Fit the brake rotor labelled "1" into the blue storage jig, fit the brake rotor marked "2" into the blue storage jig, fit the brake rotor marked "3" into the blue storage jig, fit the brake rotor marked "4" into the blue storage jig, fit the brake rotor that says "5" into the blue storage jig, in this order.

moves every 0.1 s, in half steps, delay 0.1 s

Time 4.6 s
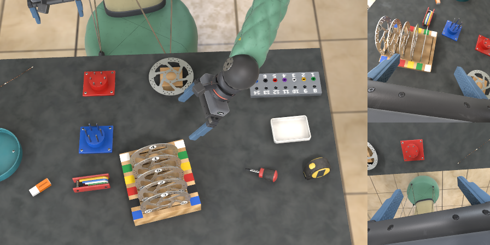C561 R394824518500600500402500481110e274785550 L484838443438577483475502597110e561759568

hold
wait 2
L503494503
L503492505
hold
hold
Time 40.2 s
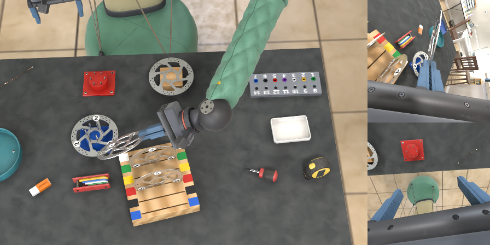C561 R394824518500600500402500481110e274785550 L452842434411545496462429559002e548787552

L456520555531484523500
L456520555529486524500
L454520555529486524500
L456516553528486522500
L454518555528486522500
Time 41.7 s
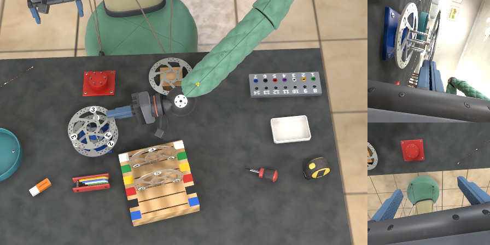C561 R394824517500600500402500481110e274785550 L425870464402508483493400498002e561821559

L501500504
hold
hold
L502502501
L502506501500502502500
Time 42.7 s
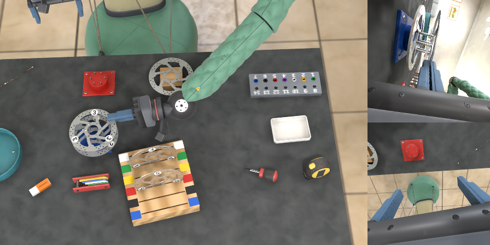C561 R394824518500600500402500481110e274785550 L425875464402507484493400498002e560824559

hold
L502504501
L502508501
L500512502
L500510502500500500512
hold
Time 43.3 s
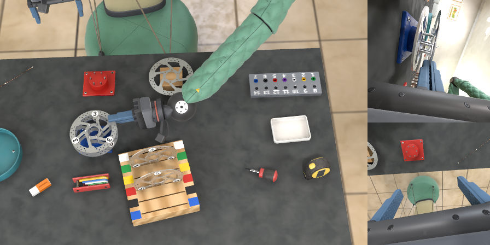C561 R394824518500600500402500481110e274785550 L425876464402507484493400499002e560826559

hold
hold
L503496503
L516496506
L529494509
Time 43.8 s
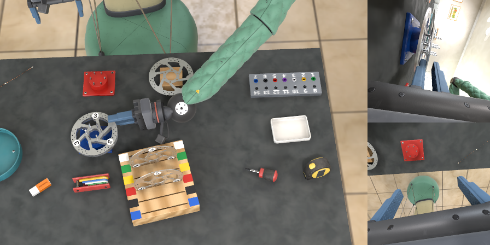C561 R394824518500600500402500481110e274785550 L425878464402507484493400498014e560826559

L544484509
L550470510498500499500
L533458506490502494500
L504452501481506488500
L485468498473510482500
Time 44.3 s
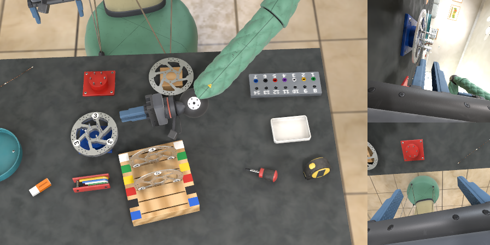C561 R394824518500600500402500481110e274785550 L434873465402508484492400501014e566821563

L482486494470512479500
L484498496470512479500
L484498496468510479500
L484498496467510477500
L483498496467510477500
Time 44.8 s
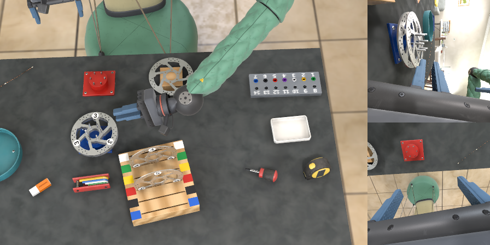C561 R394824517500600500402500481110e274785550 L430870463403521489476407528014e562811559

L484496494467510477500
L484500496467512477500
L484496494467512477500
L486498493468510479500
L486498493467510477500
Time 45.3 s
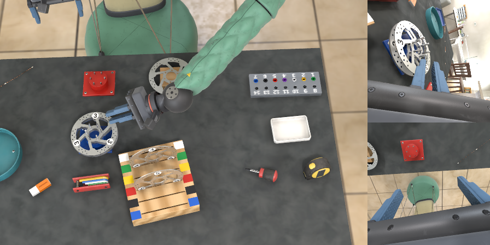C561 R394824518500600500402500481110e274785550 L425870462408537490464425556014e556801555

L486498493467510477540
L486496493467510477540
L484498494470512479540
L486496493468512479540
L488498493467510477540
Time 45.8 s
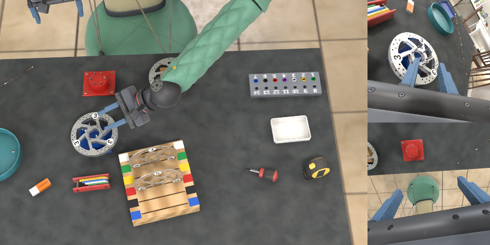C561 R394824518500600500402500481110e274785550 L421870459415551486459453578047e549791551

L486496493467510477540
L485496491467510477540
L487496491470510479523
L487498491470510481500
L490514494478508485500
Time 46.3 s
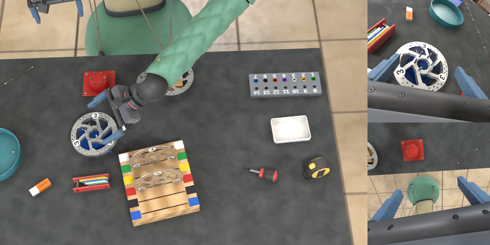C561 R394824518500600500402500481110e274785550 L417870456424561477461485591110e541779549

L493530498485504489500
L498540500492502494500
L500540502
L502530501
L503520503
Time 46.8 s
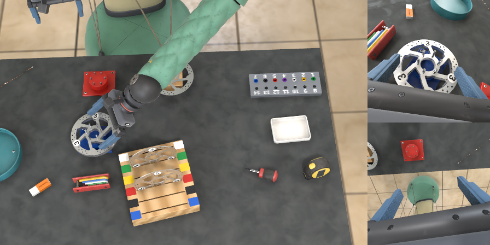C561 R394824518500600500402500481110e274785549 L416878455429564473464500593110e536780547

L501508504
hold
hold
hold
L500488502
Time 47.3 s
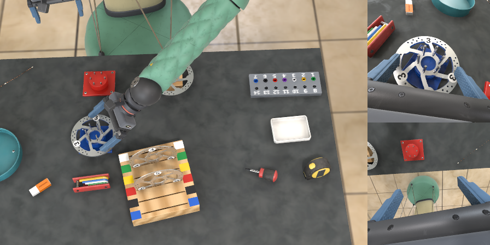C561 R394824518500600500402500481110e274785550 L416881455428564472464500593110e536782546

L500470502
L500438502
L505412503500500500460
L522402498500500498460
L543404491501502498460
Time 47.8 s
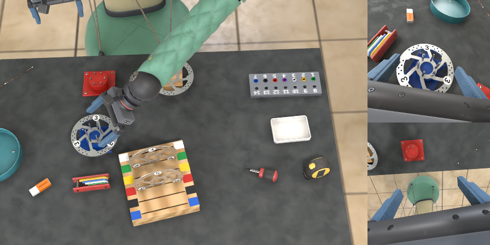C561 R394824517500600500402500481110e274785550 L416871455429564472464500593103e536774548

L572428482503504495460
L594448474502506493460
L606462471502506493480e539514515
L608468470504506493500e536524511
L607478473504506493500e529526507
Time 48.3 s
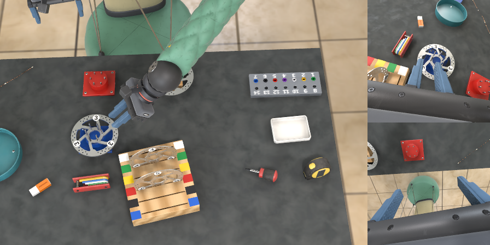C561 R394824518500600500402500481110e274785549 L435854450431568476467500594022e545765555

L610486472504506493500
L607500473504506493500
L608510470502506493500
L602516472502506493500
L591518477502504493500
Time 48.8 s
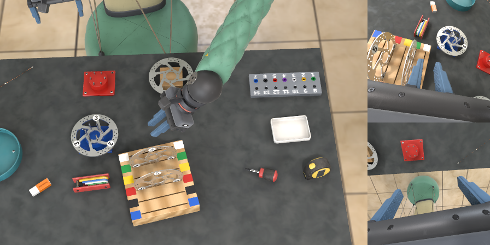C561 R394824518500600500402500481110e274785550 L462852441434573482472498596022e554769559

L574516483502504493500
L559510487
L539504492501502498500
L526502496
L512500499
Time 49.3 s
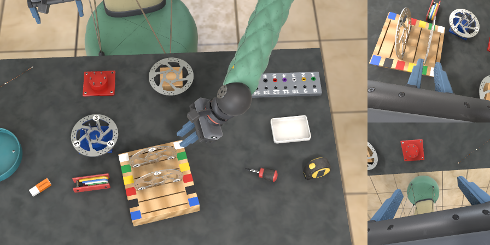C561 R394824518500600500402500481110e274785550 L480856436437576486475498597022e556774559

hold
hold
hold
L494504501
L485516498
L472530495
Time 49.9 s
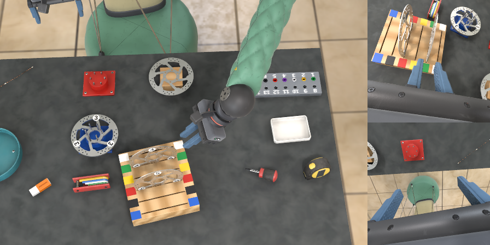C561 R394824518500600500402500481110e274785550 L481857436437576486476498597022e556775559

L464538495
L464540495
L470534497
L479522499
L490512501
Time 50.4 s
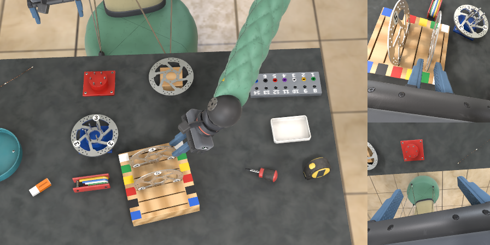C561 R394824517500600500402500481110e274785550 L473867434437576486476497597022e551781554

L496504501
hold
hold
L503498503500500498478
hold
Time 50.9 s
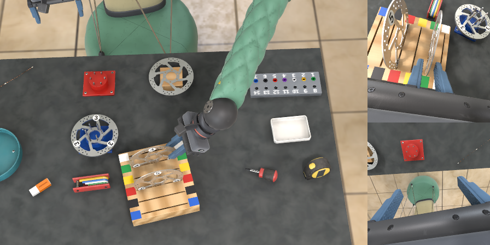C561 R394824518500600500402500481110e274785550 L471869434437576486476497597022e550782553

L501496504500500500500
L500496502
hold
hold
L502484501
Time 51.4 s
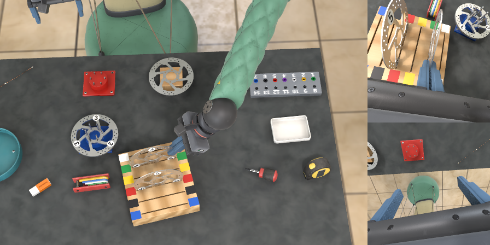C561 R394824518500600500402500481110e274785550 L471869434437577486476497597002e549782553

L502468501
L500440502
L497424505500498502500
L488432511510494508500
L476462520520490515500
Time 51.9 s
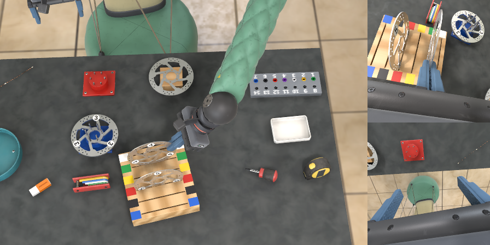C561 R394824517500600500402500481110e274785550 L471859434437577486475497597002e550776555

L467490523526486520500
L465504525528484522500
L465508525531484523500
L464506528529484524500
L464506528528484522500e488538485
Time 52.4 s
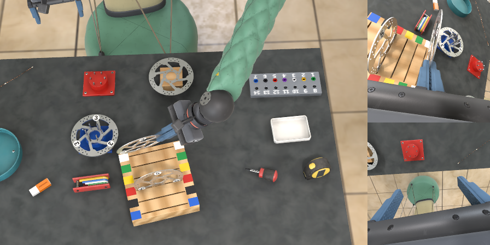C561 R394824517500600500402500481110e274785550 L463856439427568494466471590002e550779554

L464506528528486522500
L462508528528486522500
L462510528528484522500
L463504526528484522500
L464506528528484522500
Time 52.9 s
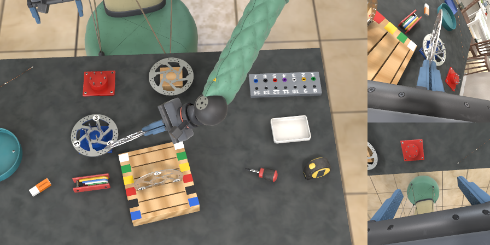C561 R394824518500600500402500481110e274785550 L453859445416554499463443573002e552785554

L462506528528484522500
L461504526528484522500
L462504528531486523500
L462504528529484524500
L462506528528484522500
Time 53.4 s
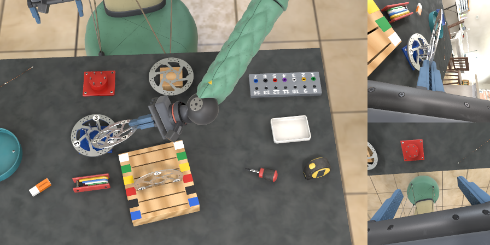C561 R394824518500600500402500481110e274785550 L443861452407538499467420550002e555793554

L461504526528484522500
L461504526528486522500
L459502527528486522500
L461502526528484522500
L463500526528484522500
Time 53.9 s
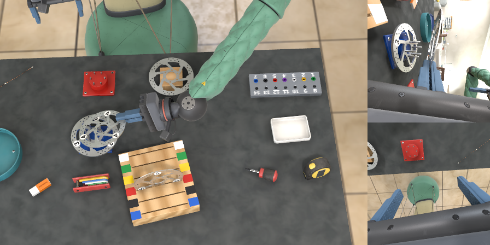C561 R394824518500600500402500481110e274785550 L432863458402521493478405523002e558803556

L463504526526486520500
L468506521521488517500
L479520516516492513500
L490536511508496506500
L497532505503498503500
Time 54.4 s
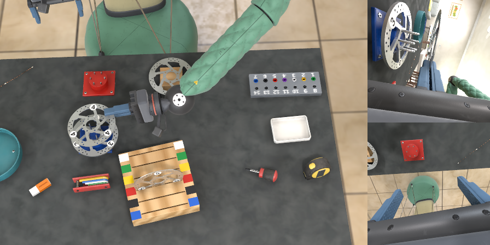C561 R394824518500600500402500481110e274785550 L423866463402508485492400500002e560815557

L500522502
L500506502
L501500504
hold
hold
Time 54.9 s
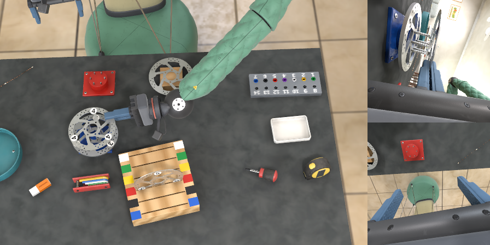C561 R394824518500600500402500481110e274785550 L423872463402507484493400499002e559819557

L502500501498500500500
L503506503
L501510504
L500510502
L500508502
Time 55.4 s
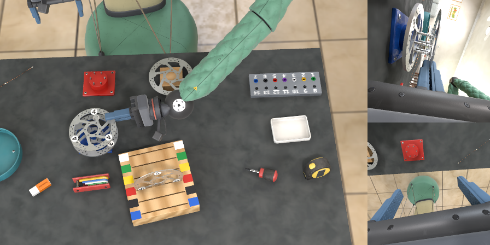C561 R394824518500600500402500481110e274785550 L423874464402507484493400499002e559821557

L500504502
L500500502
hold
hold
hold
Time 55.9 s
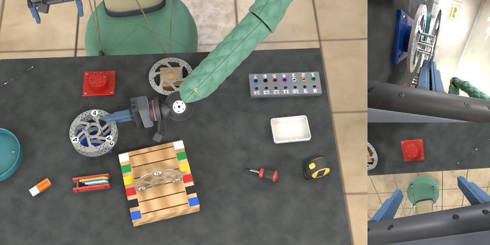C561 R394824518500600500402500481110e274785550 L423875464402507484493400499002e558822557

L500500502
L500506502
L500510502
L500508502500500500512
hold
hold
